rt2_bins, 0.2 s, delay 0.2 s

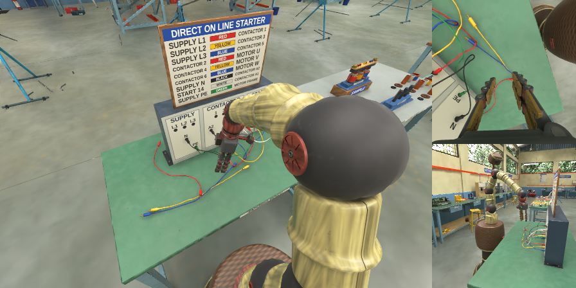R 479 -71 172, 7 16 -98, -91 41 0, 42. Base. Head -25 46. Camera 48 156 803, 63 -30 -72, -43 -90 0

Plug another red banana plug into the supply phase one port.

0 127 141 123 127 128 186 174 128 128 128 128 128
